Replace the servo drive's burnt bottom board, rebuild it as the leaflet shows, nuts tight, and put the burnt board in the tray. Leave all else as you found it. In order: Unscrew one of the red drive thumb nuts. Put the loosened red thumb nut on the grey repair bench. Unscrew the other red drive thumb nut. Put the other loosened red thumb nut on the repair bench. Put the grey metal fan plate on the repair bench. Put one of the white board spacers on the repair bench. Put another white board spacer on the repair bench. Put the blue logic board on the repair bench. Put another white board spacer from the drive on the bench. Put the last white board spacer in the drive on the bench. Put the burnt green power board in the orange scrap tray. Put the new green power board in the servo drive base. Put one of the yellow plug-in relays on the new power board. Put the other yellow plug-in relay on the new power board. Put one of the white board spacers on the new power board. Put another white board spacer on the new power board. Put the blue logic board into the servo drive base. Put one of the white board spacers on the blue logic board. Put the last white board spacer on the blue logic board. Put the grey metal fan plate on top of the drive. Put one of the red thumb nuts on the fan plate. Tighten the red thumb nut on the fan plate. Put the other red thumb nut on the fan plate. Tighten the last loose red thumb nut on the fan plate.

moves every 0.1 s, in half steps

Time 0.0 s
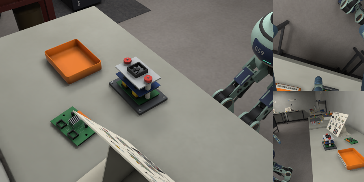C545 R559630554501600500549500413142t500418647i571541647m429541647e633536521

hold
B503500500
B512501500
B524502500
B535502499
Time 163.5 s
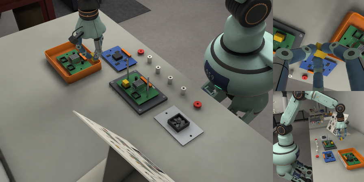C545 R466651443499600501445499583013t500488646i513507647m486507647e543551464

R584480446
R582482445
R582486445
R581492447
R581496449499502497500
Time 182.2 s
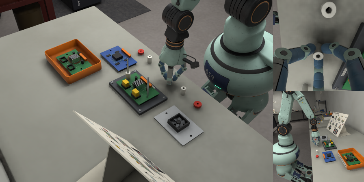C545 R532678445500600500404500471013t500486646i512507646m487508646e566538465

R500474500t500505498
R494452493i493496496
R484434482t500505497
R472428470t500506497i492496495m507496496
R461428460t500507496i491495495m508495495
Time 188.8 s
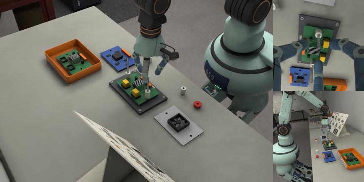C545 R510650422499600500404499471044t500471647i526515647m474515647e568538463

R478466543501494498500
R467478566500492500500
R459488585500490500500
R457498590500486500500
R454506591502484501500
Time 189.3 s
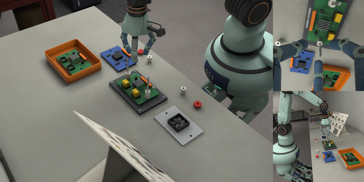C545 R500646443500600499408500461044t500471647i526515647m474515647e569537468

R456514592502484501500
R457520590502484501500
R457526588502484501500
R458532586502484501500
R459542585502486501500
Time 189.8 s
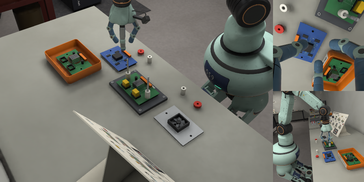C545 R488653467500600499415500448044t500471647i526515647m474515647e560540472

R462550577504488502500
R469562563504488502500
R477566545502490501500
R487558523
R496546509502498501500
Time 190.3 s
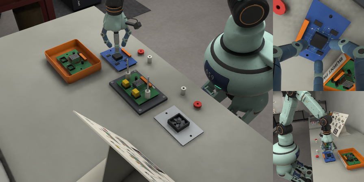C545 R481669479500600500419500441044t500471647i526515647m474515647e546547475

R499524502
hold
R501500498
hold
hold
R500502500
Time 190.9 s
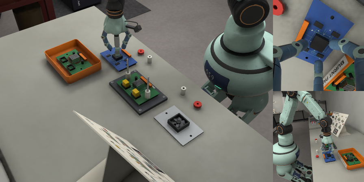C545 R481671479500600500419500441044t500471647i526515647m474515647e544548475

R500520500
R498536499
R498536499
R498526499
R500514500
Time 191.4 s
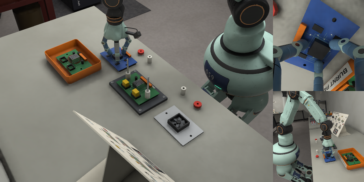C545 R481678479500600500419500441044t500471647i526515647m474515647e540551475

hold
hold
Rt500506500i496497500m504497500
hold
Rt500506500i496497500m504497500
Rt500502499i496498499m504498499
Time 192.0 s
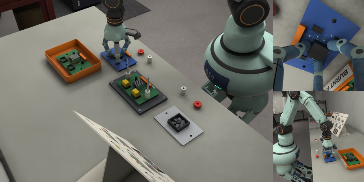C545 R481678479500600500419500441034t500476647i523512647m478512647e540551475

Rt500507496i489494495m510495495
Rt500512494i483491491m517491491
R500488500i483491491m517491491
R500466500
R502440495
R507416485
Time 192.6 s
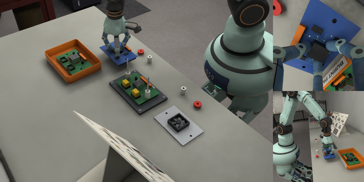C545 R481669478500600500419500441031t500478645i521511646m479511646e544548475

R513404471
R520406456
R525418441
R530432426
R535446413
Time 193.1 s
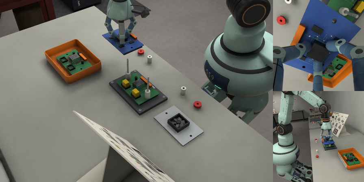C545 R488646463499600501419500441031t500478645i521511646m479511646e561539472

R538460407
R539474401498498499500
R540490399
R537504409
R531516422
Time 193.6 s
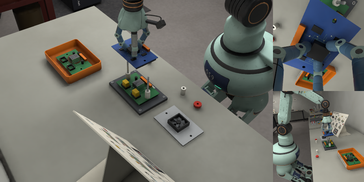C545 R499642438499600501420500440031t500478645i521511646m479511646e568537468

R521526446
R510530474
R503524493m517493492
R501512498
hold
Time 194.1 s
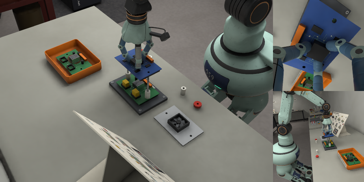C545 R501648432500600500420500440031t500478645i522511646m479511646e566538466

hold
hold
R500502500
R500506500
R498510499501502498500
R498510499
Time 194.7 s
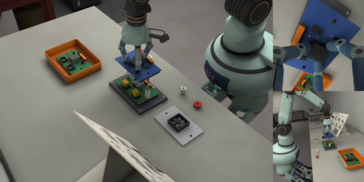C545 R501649432501600501419501441031t500478645i522511646m479511646e565538465

R498510499i483493492
R500508500
R502508501
R502508501
R500508500
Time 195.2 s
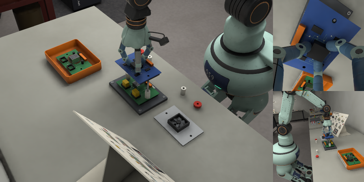C545 R501652432501600501419501441031t500478645i521511646m479511646e564539465

R500510500
R500508500
R500504500
hold
hold
R500518500
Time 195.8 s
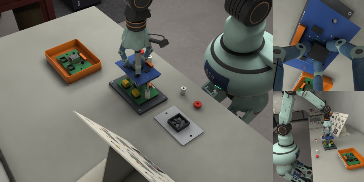C545 R501653432501600501419501441031t500478645i521511646m479511646e563539464

R500536500
R498546499
R500548500
R500538500
R500524500
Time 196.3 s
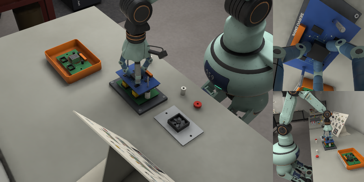C545 R501664432501600501419501441031t500478645i521511646m479511646e557543461

R500510500
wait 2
Rt500505498i491496497m509496497
Rt500499500i499500500m501500500
Rt500498500i502501500m498501500
Rt500497500i502501500m498501500
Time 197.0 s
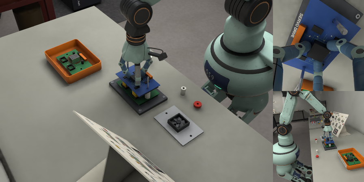C545 R501665432500600501419501441035t500476646i523512646m477512646e557543461

hold
Rt500499500
R500490500
R500468500
R500448500
R500436500t500499500m500501500
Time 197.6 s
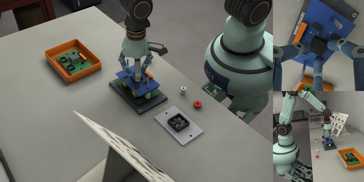C545 R501659432500600501419501441037t500475646i524513646m476512646e560541463

R504444506t500498500i500501500m499501500
R507462519t500497501i501501501
R513484543m499501501
R520500571i501501501
R527512589i500501500
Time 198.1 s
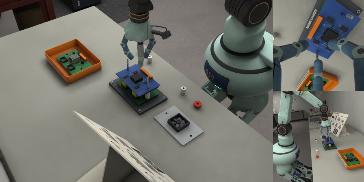C545 R503651442500600500419500441041t500472646i525514647m475514647e568537468

R532520598
R532530598
R530538597502498501500
R525546589
R522556576
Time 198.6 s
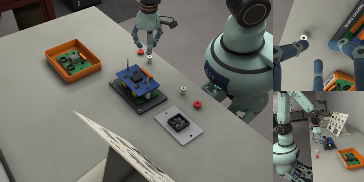C545 R511660468500600500420500440041t500472646i525514647m475514647e572535473

R517558554
R508552526
R503536508
R502516501
hold
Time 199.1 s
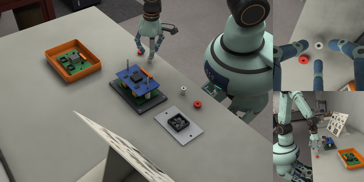C545 R514671475500600500420500440041t500472646i525514647m475514647e565537473

R500500500
hold
hold
R500520500
R500538500
R500538500
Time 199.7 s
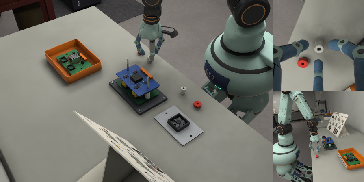C545 R514675475500600501420501440041t500472646i525514647m475514647e561539473

R500526500
R500514500
hold
hold
hold
Rt500505500i496497500m505497500
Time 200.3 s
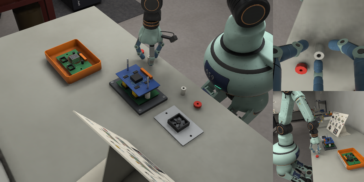C545 R514678475500600501420501440041t500472646i525514647m475514647e557541473

hold
Rt500505500i496497500m505497500
Rt500505500i495498500m506497500
Rt500505500i495498500m505497500
Rt500505500i495498500m505497499
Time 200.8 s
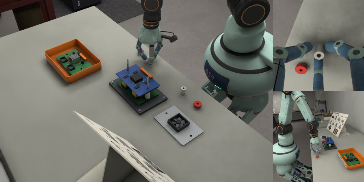C545 R514678475500600501420500440024t500480646i518511647m483509647e557541473

Rt500505500i496497500m506497499
Rt500505500i496497500m505497500
Rt500505500i496497500m504498500
Rt500503500i495497500m504498500
Rt500502499i496498498m504498498
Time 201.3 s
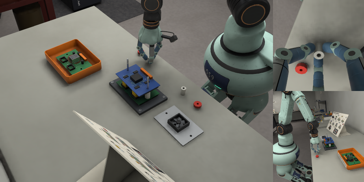C545 R514678475500600501420500440015t500485647i514508648m488507647e558541473

Rt500506497i492495495m508495495
Rt500509495i488493492m512494492
Ri489494493m511494493
R500490500m510495494
R499470497
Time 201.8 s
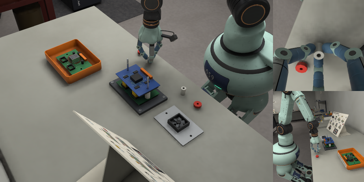C545 R514677475500600501420500440013t500486646i514508646m489506646e558540473

R494450489m509494495
R483432475
R472426461
R464428448498500499500
R459434441
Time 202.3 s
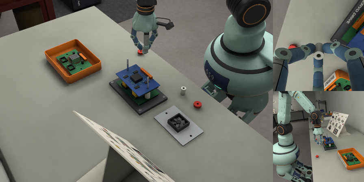C545 R507658465500600500420500440013t500486646i514508646m489506646e569536472

R455440435
R452448432
R452454432
R459466441
R466482454
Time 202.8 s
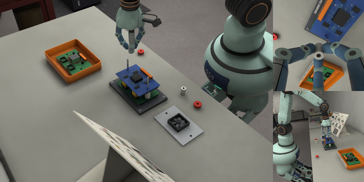C545 R495646448500600501420501440013t500486646i514508646m489506646e566537469

R478500470
R491514487
R497518497
R500510500
hold
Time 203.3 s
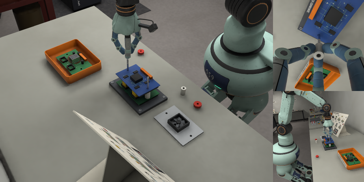C545 R493648445500600500420500440013t500486646i514508646m489506646e563539468

hold
hold
R500502500
R500506500
R500508500
R500508500
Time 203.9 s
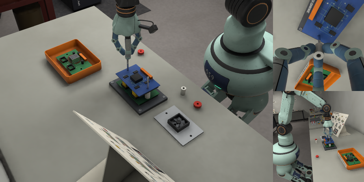C545 R493650445500600500420500440013t500486646i514508646m489506646e562539467

R500508500
R500508500
R500506500
R500506500
Ri490494495
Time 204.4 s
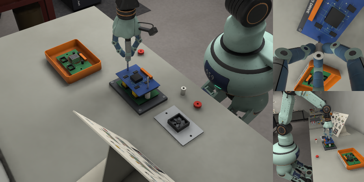C545 R493652445500600500420500440013t500486646i514508646m489506646e561540467

hold
hold
R500516500
R500534500
R500544500
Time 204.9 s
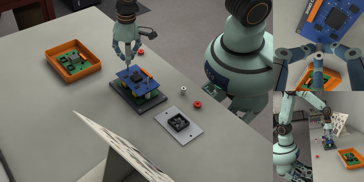C545 R493656445500600500420500440013t500486646i514508646m489506646e559541466

R500544500
R500536500
R500524500
hold
R502502501
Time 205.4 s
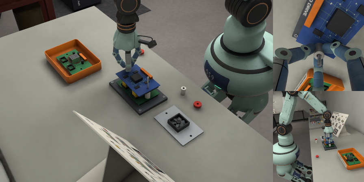C545 R493663445500600500420500440013t500486646i514508646m489506646e555543465

hold
hold
Rt500506497i492495496m507496496
Rt500502499i497498499m503499499
Rt500499500i501501500m499500500
Rt500497500i503502500m497501500
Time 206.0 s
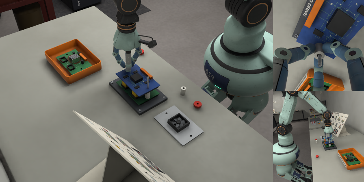C545 R493663445500600500420500440015t500485646i515508647m488507646e555543465

Rt500495500i504502500m496502500
Rt500492500i507504500m492505500
Ri504502500m493504500
Rm495503500
R500498500
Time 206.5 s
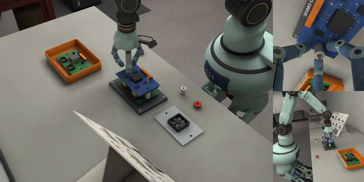C545 R493663445500600500420500440031t500477646i520512647m480512646e555543465

R500480500
R500462500
R500450500
R502446501
R513458495
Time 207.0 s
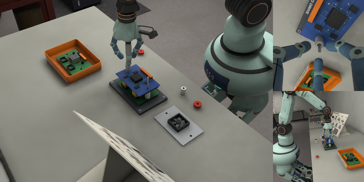C545 R493653445500600500420500440032t500476646i520512647m479512646e561540467

R531474490
R557488482
R579496477
R589504473
R595512471
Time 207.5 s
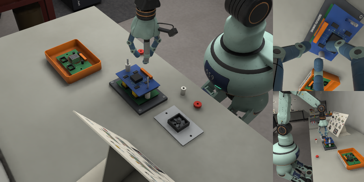C545 R510650440500600500420500440032t500476646i520512647m479512646e573535470

R595520471
R590526471
R588534472
R582544474
R569556479
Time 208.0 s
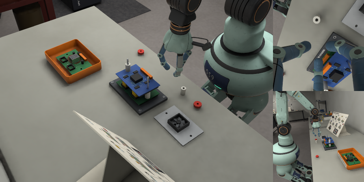C545 R535658433499600501420500440032t500476646i520512647m479512646e581533473

R549562485
R526556492
R511544496
R503524499
hold
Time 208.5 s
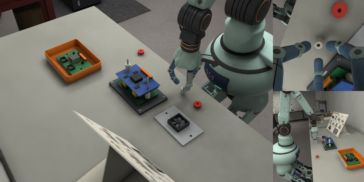C545 R542671431500600500420500440032t500476646i520512647m479512646e574535466

hold
hold
R502518501
R503536499
R501536498
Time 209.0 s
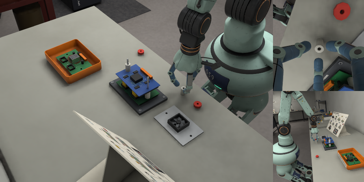C545 R542675431500600500420500440032t500476646i520512647m479512646e572537463

R500526500
R499514502
R500504500
hold
hold
Rt500504500i496498500m504498500
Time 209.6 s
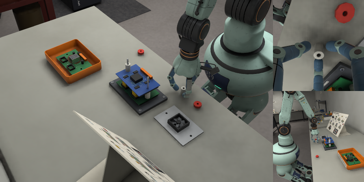C545 R542678431500600500420500440032t500476646i520512647m479512646e569538461

hold
Rt500504500i496498500m504498500
Rt500504500i496497500m504498500
Rt500504500i496497500m504498500
Rt500504500i496497500m504498500
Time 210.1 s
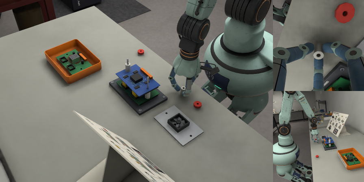C545 R542678431500600500420500440018t500483646i514508647m485509646e569538461

Rt500504500i495498500m504497500
Rt500504500i497499500m504497500
Rt500502499i496498498m503498498
Rt500505497i492495495m507496495
Rt500508496i488493493m511494493
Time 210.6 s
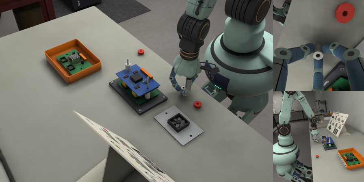C545 R542678431500600500420500440014t500485646i512507646m487507646e569538461

Rt500508496i490494494
R500498500m510495495
R500482500
R496462498
R482442496
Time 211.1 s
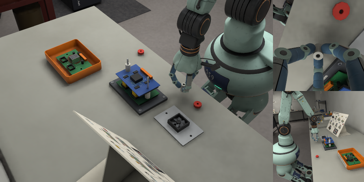C545 R541672431500600500420500440013t500485646i512507646m487507646e572536464

R467428491
R451426486
R439430483
R433438483
R428442480
